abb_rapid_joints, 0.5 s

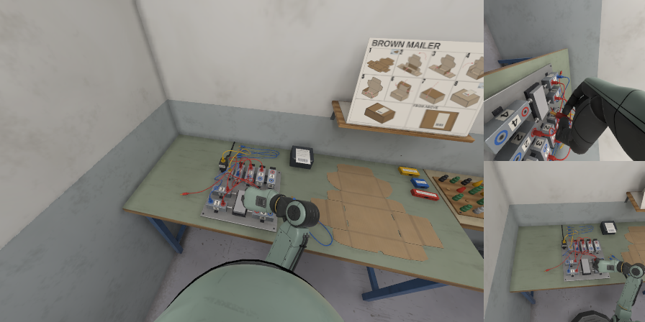R joints 25 2 137 56 -104 -100, 506 -2 143, 73 2 -69, -2 100 2, 0, tips 22 41 129, 25 66 131, 8 54 76, -14 51 68. Torso joints 634. Base. Head 7 46. Camera 110 9 755, 69 8 -72, 11 -99 0
MoveAbsJ [25.4,1.5,136.9,56.0,-103.7,-100.4], vmax, fine, tool0;
g_MoveTo 0.0;
Set_thumb [22.2,40.7,128.6];
Set_index [24.6,65.5,131.4];
Set_middle [8.3,53.8,75.8];
Set_ring [-13.8,51.4,68.0];
Set_torso [633.7];
Set_base [0.0,0.0,0.0];
Set_head [6.6,45.9];

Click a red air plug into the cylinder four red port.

MoveAbsJ [27.6,-4.9,132.7,55.1,-97.1,-111.6], vmax, fine, tool0;
g_MoveTo 0.6;
Set_thumb [23.5,48.3,125.4];
Set_index [25.6,59.5,127.4];
Set_middle [8.2,54.1,76.3];
Set_ring [-13.8,51.4,67.0];
Set_base [0.1,0.0,0.0];
